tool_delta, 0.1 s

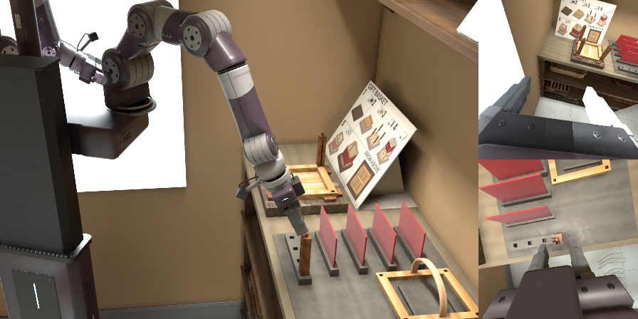R 145 746 1137, 42 90 4, 11 -1 -99, 39. L -367 592 1687, 82 54 18, 21 1 -98, 94. Base. Camera 1762, 0 45 89, 100 0 0

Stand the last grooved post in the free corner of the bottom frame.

R499499524501501500500 L500500500500500500500 B500500500
